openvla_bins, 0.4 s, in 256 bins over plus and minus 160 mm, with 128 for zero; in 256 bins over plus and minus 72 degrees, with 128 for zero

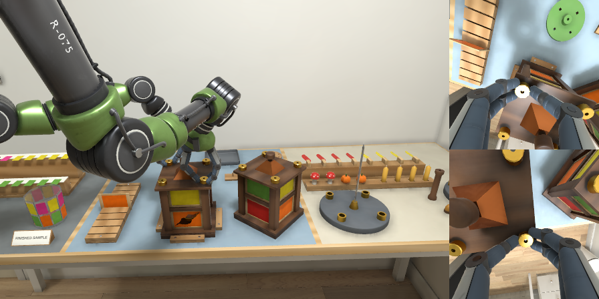R -60 78 868, 9 91 41, 100 -6 -7, 15, tips 0 -16 144, 12 16 146, -12 17 146. L -171 33 976, -1 91 40, 96 -9 25, 15, tips 0 16 144, 12 -15 146, -12 -17 146. Base. Camera 624, -4 -91 -42

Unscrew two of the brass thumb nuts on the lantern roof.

127 126 128 130 168 147 38 128 114 134 128 139 132 128 140 132 128 127 127 130 168 145 38 128 141 133 128 118 131 128 115 132 128 128 128
